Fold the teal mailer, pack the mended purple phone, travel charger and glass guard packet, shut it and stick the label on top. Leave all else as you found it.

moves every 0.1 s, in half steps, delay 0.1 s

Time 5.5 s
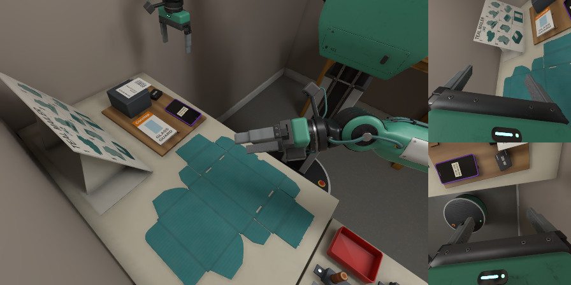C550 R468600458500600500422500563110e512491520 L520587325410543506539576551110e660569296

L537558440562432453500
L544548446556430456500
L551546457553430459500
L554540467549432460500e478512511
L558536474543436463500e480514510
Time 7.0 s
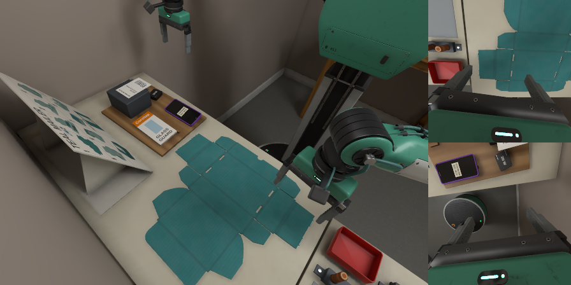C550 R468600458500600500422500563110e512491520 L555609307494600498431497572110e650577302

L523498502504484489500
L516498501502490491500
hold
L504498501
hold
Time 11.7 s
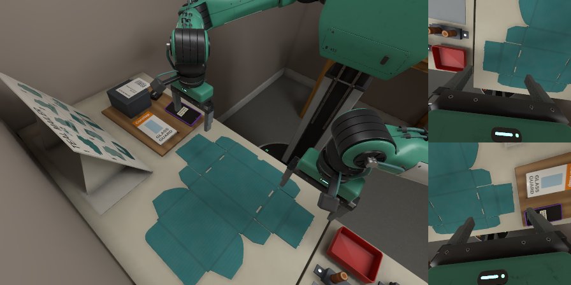C550 R489609367500600500425500566110e488573458 L559609307500600500425500566110e650577302

hold
R502498502
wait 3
R504496501
R506496501
hold
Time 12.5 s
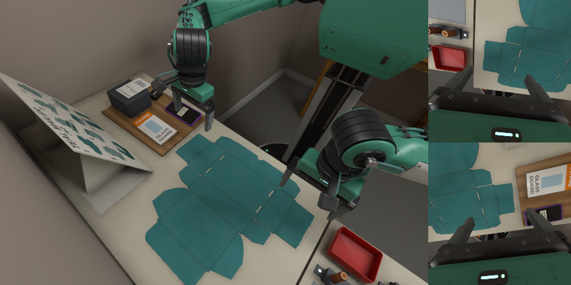C550 R490609367500600500425500566110e488573458 L559609307500600500425500566110e650577302

hold
R502498502
R502502500500500500480 L500502500500498500480
R494532481498500498500 L484532491502498502500e490494502
R485570458497500496468 L463572479503500505460e481502508
R480600441494500493500 L447602468506500507460e469520520
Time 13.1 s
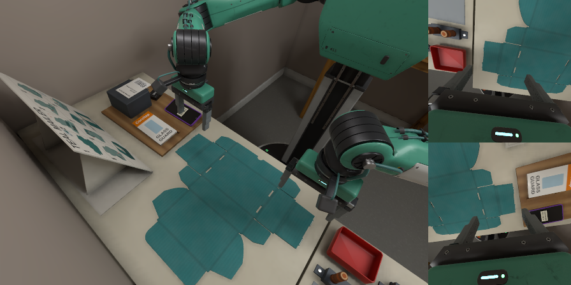C550 R489614365501600499425502566080e490576455 L556614306499600501424499566110e648576302

R476610433493500493481 L442612465506500509460e459534531
R480598443495500495500 L449600471506500507500
R485576456495500497500 L463576479504500507460
R493540477 L482540489501500506476
L495514497
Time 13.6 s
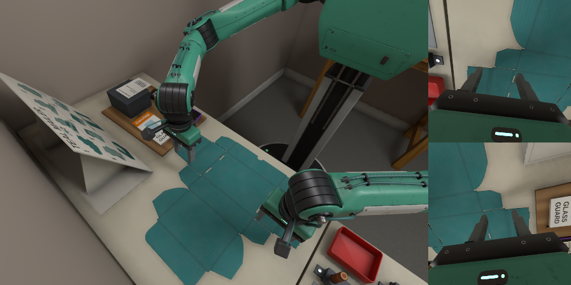C550 R484637352506600496425508566050e494583446 L544637299495600506425492565067e640582308

hold
R502496502498500500500
R502498500
hold
hold
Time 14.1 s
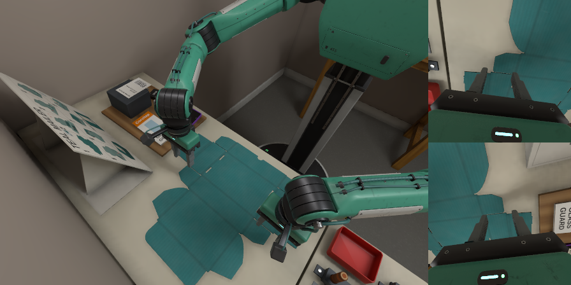C550 R483638351506600494425508566050e495584446 L543639298493600506425491565050e640583309

hold
hold
hold
R507542494505500503500 L500530502
R512582487508500509500 L499560504
R514586489508500509500 L499564504
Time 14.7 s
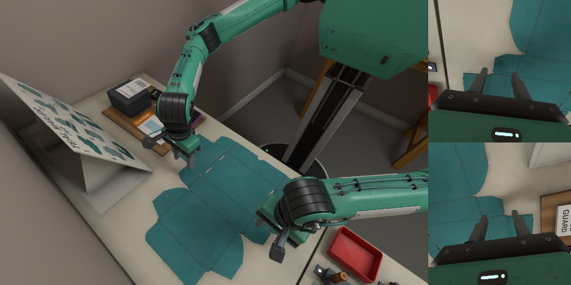C550 R484644350505600496425506566050e496584445 L543642299493600506425491565050e640584310

R507556494 L498544502
R504526499501500504500 L499520504
R504520501 L501510506
hold
hold
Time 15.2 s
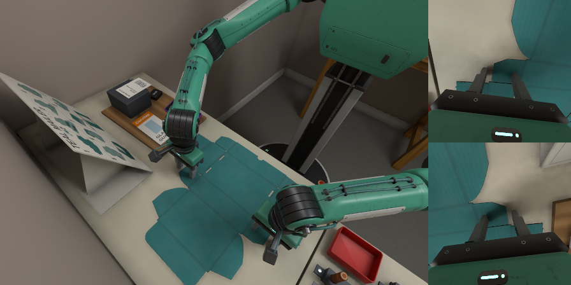C550 R485652349501600498425503566049e499588441 L542649299493600505425492566051e638587313

R504516501 L491506514
R504514501 L480502522
L477502525
L483498518
R504514501 L487486515
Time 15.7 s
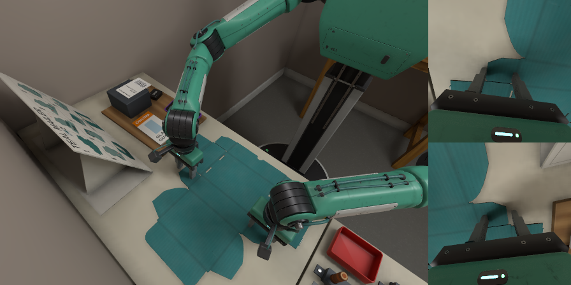C550 R485652349501600498425502566049e499588441 L540649301495600505425493565053e635587314

L487470515506500507500
L481456518508500511500e502488491
L478452523511500514507e502488491
L469454529514502518500
L462460536516502519500
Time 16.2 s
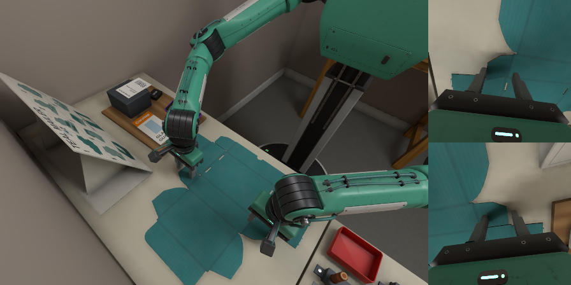C550 R485652349501600498425502566048e499588441 L538641303490599508425487564054e636585312

L454470544516500519500
L447488550516500519490
L445518550518500519500
R506514501502500498500 L452550544518502519496
R506508501498500492500 L471580528516500519500
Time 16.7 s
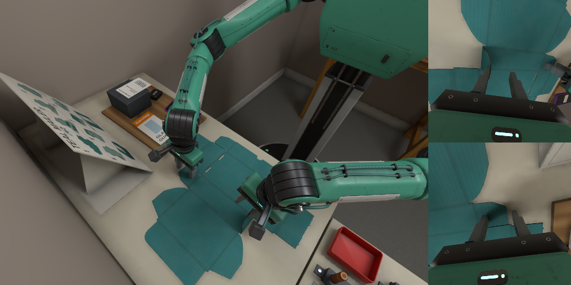C550 R484652349501600497425503566050e499588440 L525637314476594522429467562046e631587316

R506502501494498491500 L482576514514500520500
R515500495494498493500 L495540507509500514500
R522502487 L501514504
R523502483
R520500486
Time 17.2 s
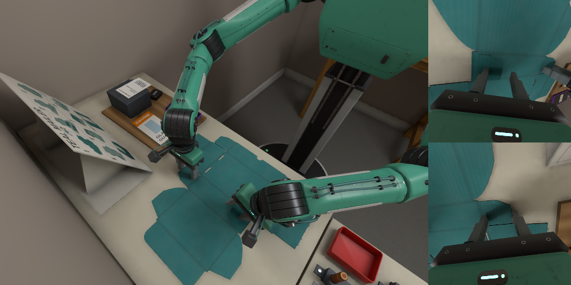C550 R486652347506600495425507565052e499589441 L523645315467590528432457559045e633593319

R518486488495500497500
R518472488494500493500e494490499
R521458483492500489500
R527454480489498488500
R534454475487498484506 L500512508504500501500
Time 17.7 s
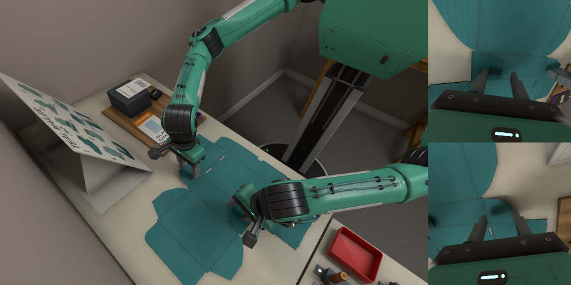C550 R488646346508599493426511566053e498587441 L523645315467591527432458560046e633593319

R542458467484498483500 L500512508
R551470459484498481500
R558488454484498481504
R560518453482498481500
R553550459484498481500 L502508508502500500504
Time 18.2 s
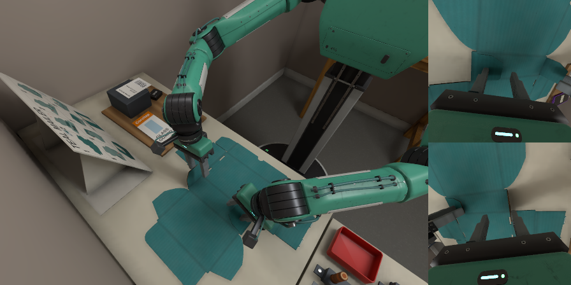C550 R497635338520596482428527564045e499587439 L523645315467590527432457560046e633593319

R535582472484500481500 L505480503499500494500
R519586484484500481500 L511450494493500487500e496466478
R509542496487500486500 L534426475483500479500
R507506503493500497505 L552428465478500474500
R504480507503500505500 L543458469484500481500
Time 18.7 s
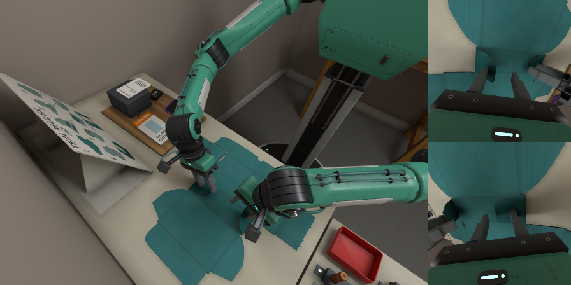C550 R503648332533590471432543559045e504595438 L527636312477595519428470563050e633587315

R493452514513500512500 L518484486
R469430529518500521500
R452436544524500528493 L502500500498500498494
R451482540527500533500e480456484 L510522490489500486500
R462530524529500533495 L516548478481500475495
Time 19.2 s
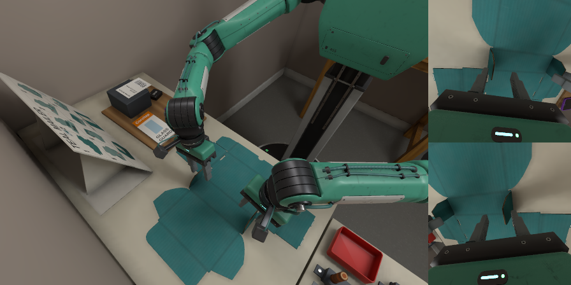C550 R495637339514598487426519564043e498586438 L531634308486598512426482564044e632583313

R475566509524500526500 L512568479479500476500
R489570498516500517460 L505570487484500483460
R498544498508500511460 L503544495490500490460
R502514502503500504478 L504514499495500497479
R499502506
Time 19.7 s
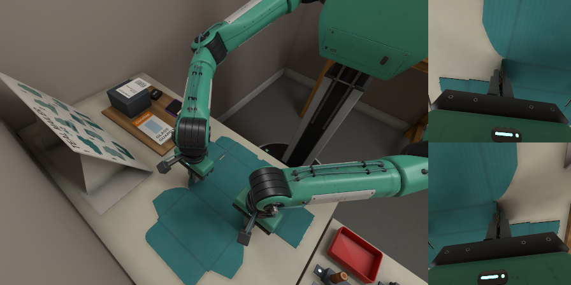C550 R492649339500600500424500565002e501587432 L532647305500600500425500566003e625583318

R499500506497500505500 L507498496496500503500
R501496506482502520500 L509494496479500517500
R506490507460502537500 L515486495458500533500e580518459
R518486507443500550500 L527482494440498549500
R527486503439500553500 L537482491439500551500
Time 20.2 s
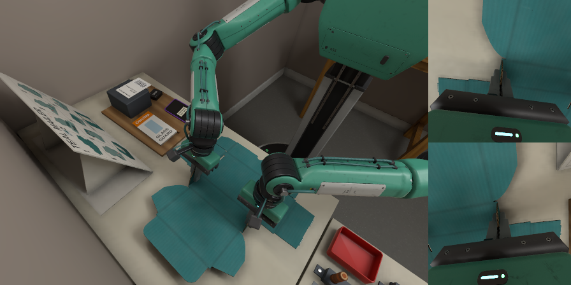C550 R493647340484597481425500566002e499589440 L533645305483597482425499566003e633585314

R529494494 L538490484463500530500
R522502485495500505500 L530500476493498504500
R507510484516500489500 L515506474513498485500
R498512490525502481528 L506508480522498477528
R493514497532502475500e503478444 L502510487527498472500
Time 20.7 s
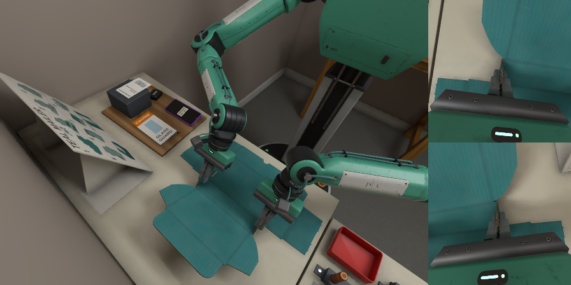C550 R498646337474592470424500566008e500592445 L538644302473592471425499566012e646588309

R495506497533500473500 L499504494531498471500
R502464502524500479500 L501466504525500481500
R513430514513500485520 L511430514516500489520e485464489
R525412534514498477500 L530412527525502491500e504466481
R536424558515498464500 L553422540539502490500e523482481
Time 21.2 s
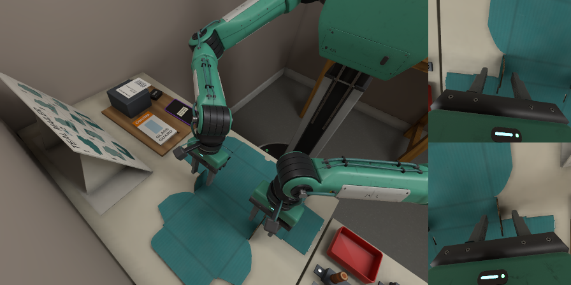C550 R499637339494599489425502566050e498585438 L540634303490599492425498566051e640581308

R537468601512498471500 L594468550531500492500e571512478
R540516637 L632516559e616534477
R553548652 L644548575
R565556638 L627554584
R548540584 L577540560502500500500
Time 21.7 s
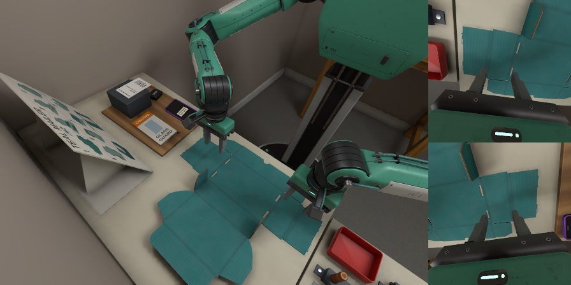C550 R511639370506600494425508565050e494588465 L570637320493600505425492565051e666588304

R518518531 L531518522
hold
L500504498
hold
hold
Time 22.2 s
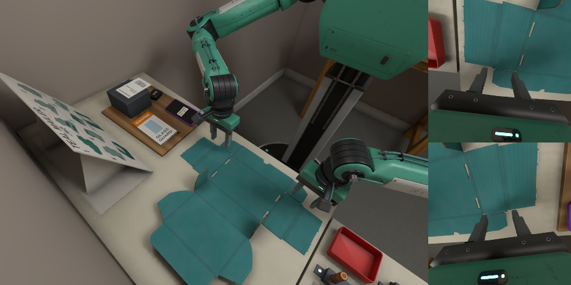C550 R513642374507600495425509565050e495589468 L573639322494600506425491565051e669590304

R503496505 L505498505
L503500505
hold
R502500502
hold
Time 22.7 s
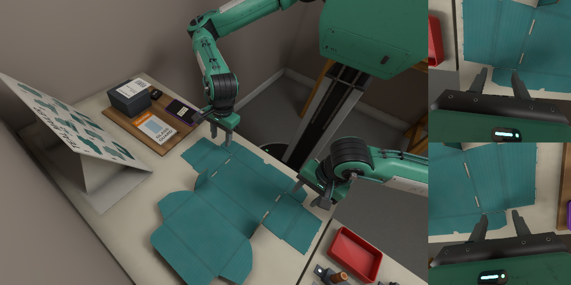C550 R514642374507600495425509565050e495589469 L573639323493600506425491565051e669590304

hold
R527526521503502505500 L519524523500502500500
R546554536508504509500 L533550542500504500500
R540560529508502509500 L526554538
R518546509 L506536519
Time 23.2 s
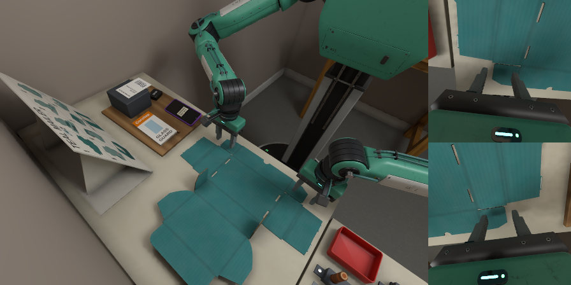C550 R520650379502600498425503567050e497593470 L577647329494600506426491566051e673594306

R504528501 L487520515
L479508518
R500516500502500502500 L481500516
L486496511
L486484511503500504500e489494496
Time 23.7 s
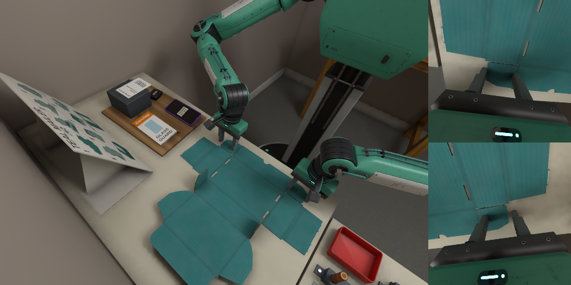C550 R521652379502600498425503566048e498594470 L575650331495600505425493566053e669596308

L484468513506500507500
L481458518508502511500
L476454523511502514506
L469454529514502518500
L462458534516502519500
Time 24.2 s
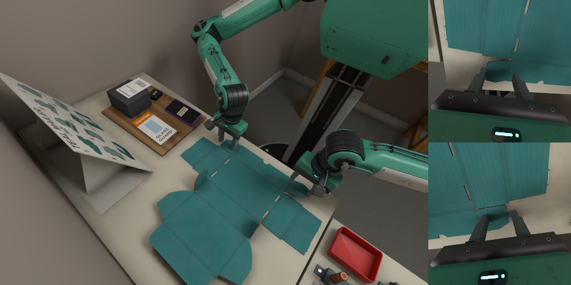C550 R520652379502600499425502566048e498594470 L573641333490599509425487565054e669594306

L453470542518502519500
L446488548516502519490
L446518548516500519500
R500514502 L453548542516500519504
R500510502497500496500 L473576526516500519500
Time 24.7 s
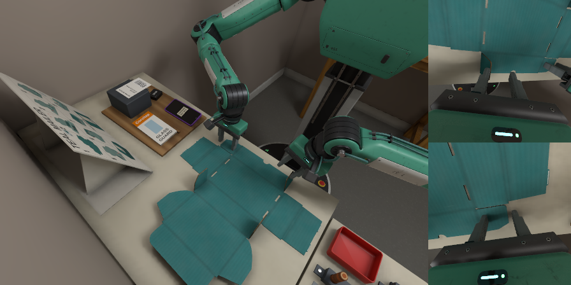C550 R520652379502600498425503566050e498594470 L561634343476595521429469563042e664595308

R502504500494500491500 L483572516516500519500
R511502494 L495542507511500512500
R518504486e502502487
R521504483498500498500 L503510504
R519500484
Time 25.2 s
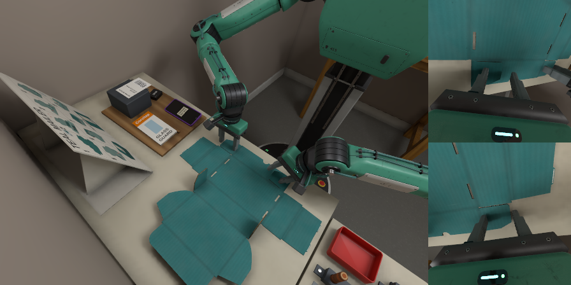C550 R522652378505600496426507566052e497594470 L558645346468590528432457560046e668603314

R516488487495500497500
R516472487493500493500
R518458486490500490507 L501510506503500504500
R523454483487498488500
R532456475487498484500
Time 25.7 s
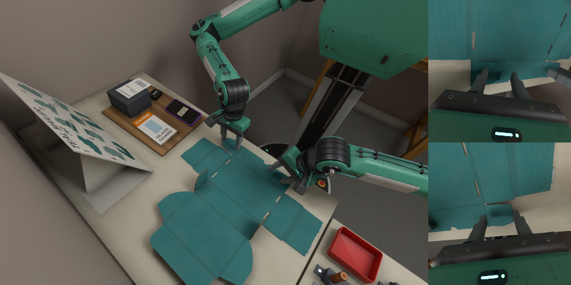C550 R523646376508599493426511567053e497593470 L558646345468590528432457560047e668603314

R541460469484500483500
R549470460482500481500
R556486454482498479490
R560516451482498479500
R556550454482498479495 L499506506504502499503
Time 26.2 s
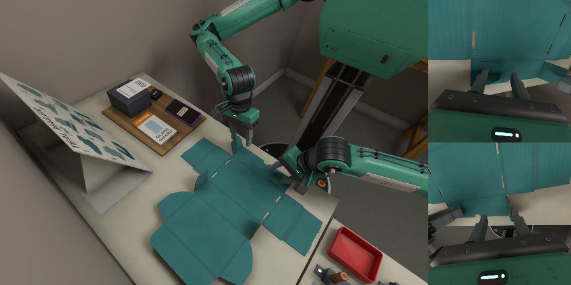C550 R532635369519596482428526564043e497592467 L558645345467590527433457560047e668603314

R536584468483500479500 L503478504499502494500e487486488
R519588482482500479500 L511450494491500487500e483466475
R507542494 L532428477483500479500
R505510503493500497505 L554434463473498477494
R503488505502500502500 L551478461448494494500
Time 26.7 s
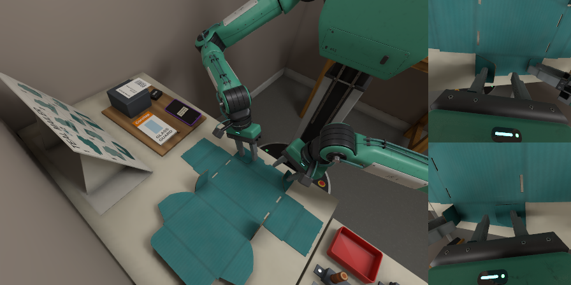C550 R539648362532590471432543560047e503601469 L562636342477595520429470564050e665597309

R496464511509500506500 L537520472424494515500e520486488
R483444518513500514500 L519544484417492531500e515496495
R468440531516500519500 L501552484422492540500e508516511
R461448539519500523500 L491556484431494542460e504540528
R471468528513500516500 L492536491455496530460
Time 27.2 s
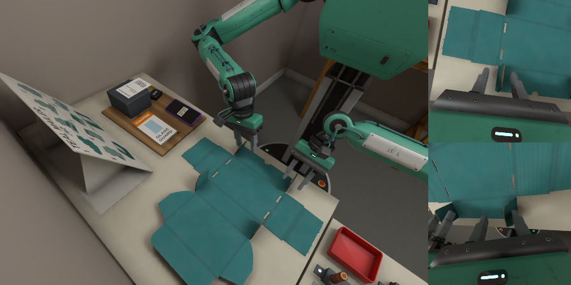C550 R534637367522596481429529564050e499596467 L568643335459582459426497567034e668594307

L498514498480498512477
R498498502502500502500
R502498500500498502508 L502502498502500498500
R501488496499476504500 L499500496514500489500
R500478492496452509510 L499498494528500476500
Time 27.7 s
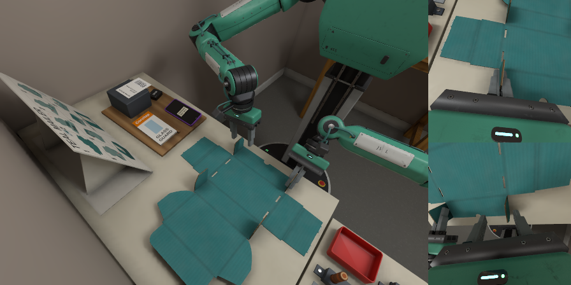C550 R531635370516598485426522563058e497592466 L567646335454572448425500567003e669599310

R501472485494434511500 L496496491545500460500e470466482
R505472483493424514500 L494496491559498447500e454460483
R512480479490420512500 L492498489568498441500
R520490478488420513497 L492498491573498436500
R529502474486420511500 L494502491573500436500
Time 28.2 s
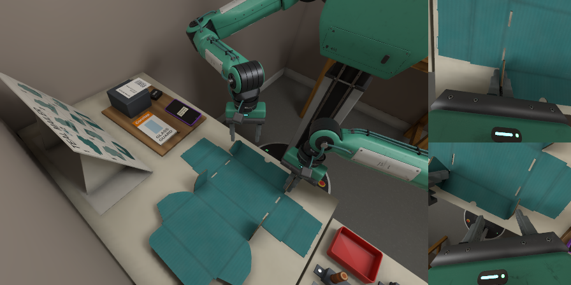C550 R533629365515598488401515505065e494587459 L565645332490599488425500566003e660591307

R535508471484420509493 L494504493568500441500
R539510470482420510500 L497504496543500463500
R539510472482424510500e502496471 L500506502517500484500
R538508476485434507500e502494471
R531508482489450506500
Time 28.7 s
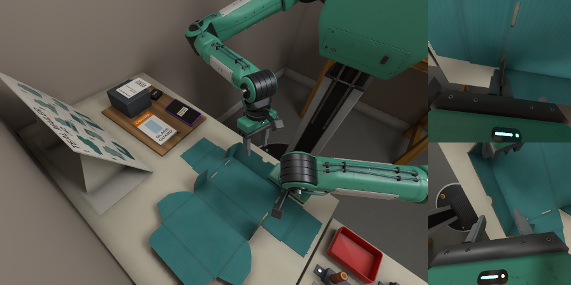C550 R542632357516597484424502435058e495586450 L563644331524593526425500567003e644589310

R516504489493470504500
R505502497496488501497
hold
hold
R502498502
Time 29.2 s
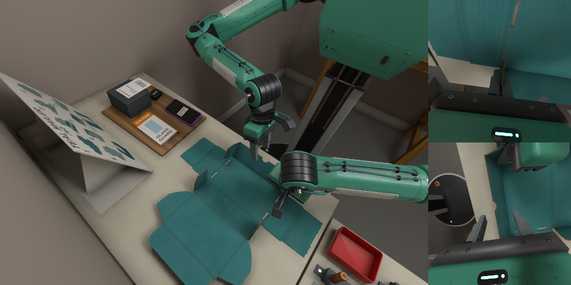C550 R544632356517597483434498425055e495586449 L563644331524593526425500567003e644589310

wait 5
R500500498
hold
hold
hold
R500530500
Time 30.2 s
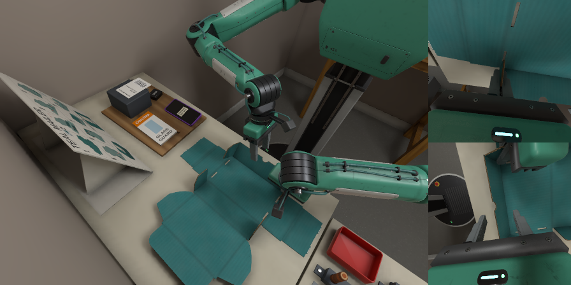C550 R544632355517597483434498425055e495586448 L563644331524593526425500567003e644589311

R500560498500502500500
R497574496
R497566495500500500493
R497552495
R497536496500500502494 L505504503500500500524
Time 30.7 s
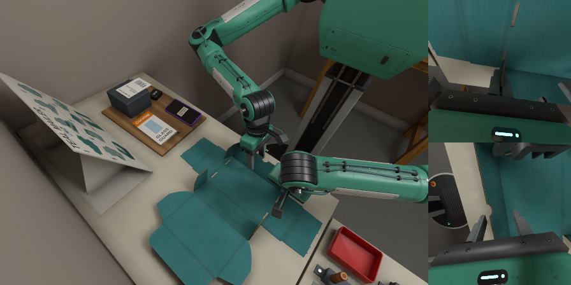C550 R543647354517597483433499426048e499592449 L563644331524593526425500567003e644589311

R494514493
R494502493500500500476 L502498500502500500526
R492498491 L492464489
R494502493500502500490 L484434481500502502507
R495504495500502500490 L473414469497516507500e474444481
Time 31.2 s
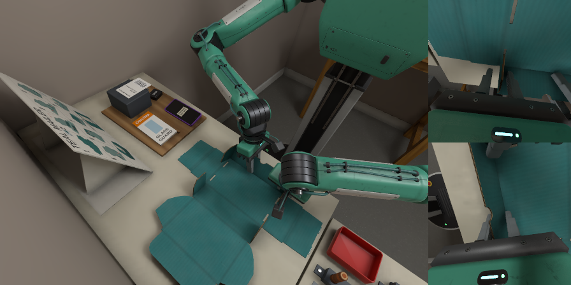C550 R541650353517597482433498425024e499592449 L563642330524593527425500567030e644588310

R498502498502500500490 L466420462495534513512e471422475
R500502502502500500492 L463442457491556524500e475430478
R502502502502500500493 L463468457490572531512e489452486
L465486456490580533500e496472491
L465492456490584533512e500480492
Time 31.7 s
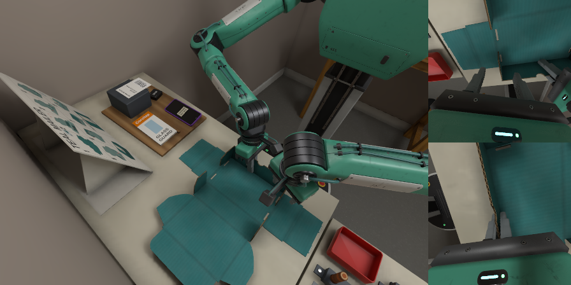C550 R540650351516597482433497426004e499592448 L554626320517597515455494589061e639573305

L464502454489586529500e501484494
L462512455493586526509
L460528455496588519500
L461542457496586511504
L468544464495574507500
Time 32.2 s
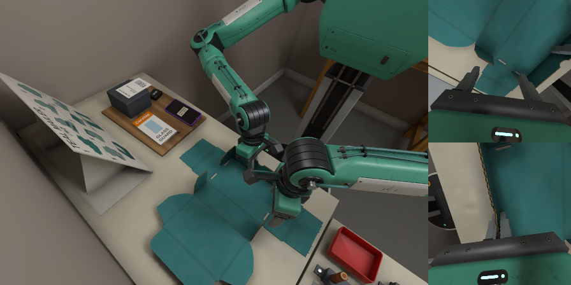C550 R540650351516597482433497426004e499592448 L544628308499600503531497595082e638570304

L476538474496556503500
L492538489498532502500
L505538503
L515526513
L518508519e509504496
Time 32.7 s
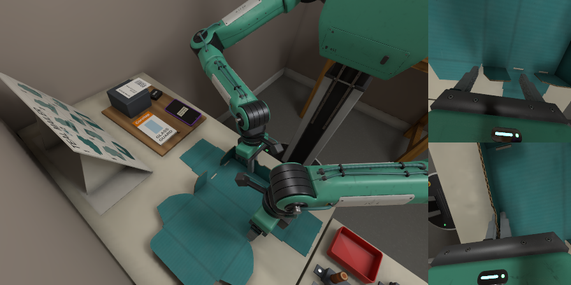C550 R540651351516597482433498426004e499592448 L539640303497600503567500574086e634574307

L518490521e513494491
L521482522
L524478526
L526478529
R502498500 L529482531
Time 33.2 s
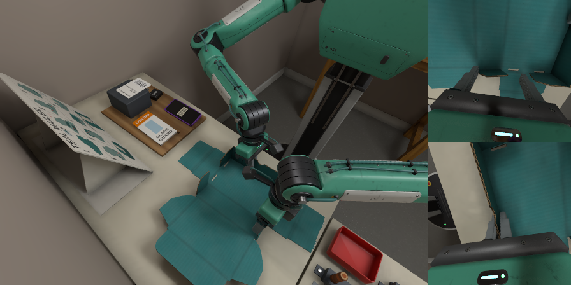C550 R540651352516597483433498426005e499592448 L544637309497600502567501574086e640572304

R502498500500502500490 L529486535
L531496534
R500498498500502500500 L531504534
L531514532
L529522531
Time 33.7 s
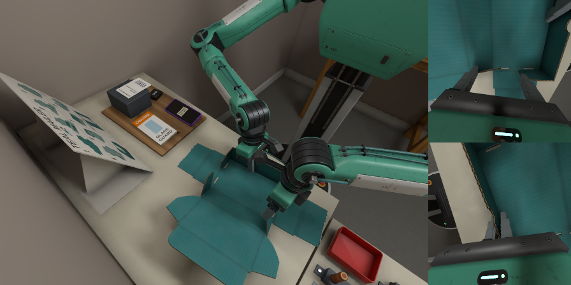C550 R541651352517597483434498425006e499592448 L550634316495600501567503574088e646573302

L523524522
hold
hold
hold
L508504500
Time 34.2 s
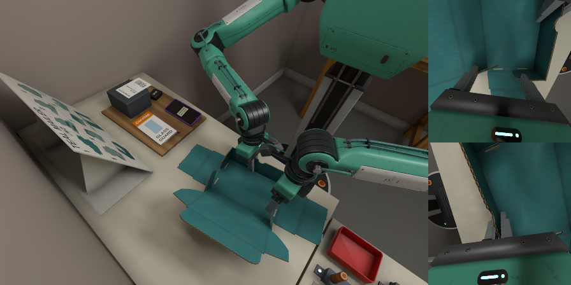C550 R541651352517597483434498425006e499592448 L552634319493600499567505574087e647573302

L505482497
L496460489
L485446478e477466497
L470456463
R503498504500502498523 L458480451
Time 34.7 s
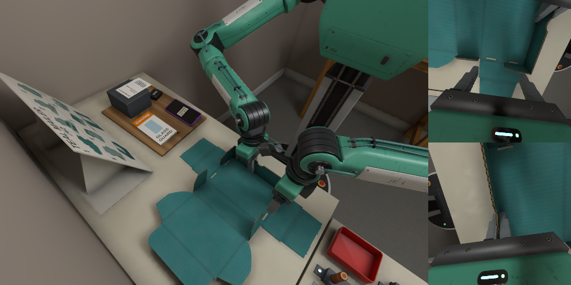C550 R540651351516597483433498425003e499592448 L551627316497600502567501574086e645570301

R503498504 L458516451
R505496505500500500537 L467540460
R513494512 L483534479
R518486517500500500515 L496514493
R518472521
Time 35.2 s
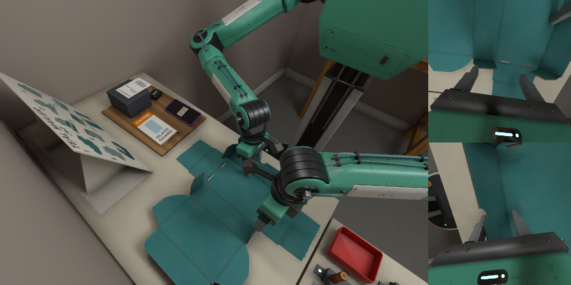C550 R541650353516597482433498426050e499592449 L541631306498600503567499574086e637569304

R520454516500500498500 L505498503
R526442499494500493500
R535438481489500488500
R551456461484498481500
R560480451482498479500
